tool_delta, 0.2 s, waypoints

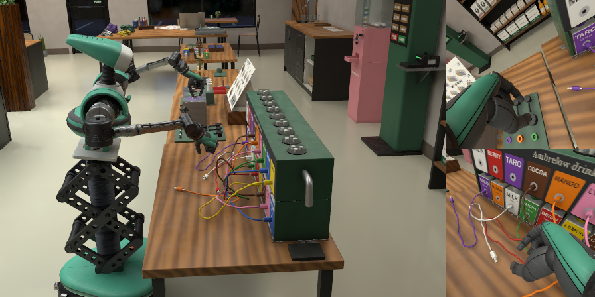R -90 699 1802, -20 88 43, 92 2 38, 14, tips 15 27 124, 15 67 125, 6 44 74, -10 40 66, -21 39 60. L -153 611 2424, 0 100 1, -95 0 -31, 13, tips 15 -27 124, 15 -67 126, 7 -44 74, -10 -40 66, -21 -39 59. Base. Camera 875, -1 36 93, 100 2 0

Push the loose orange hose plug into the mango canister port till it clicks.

R487477537515499466499t500500500i500500500m500500500r500500500l500500500 L500500500500500500499t500500500i500500499m500500500r500500499l500500499 B500500500
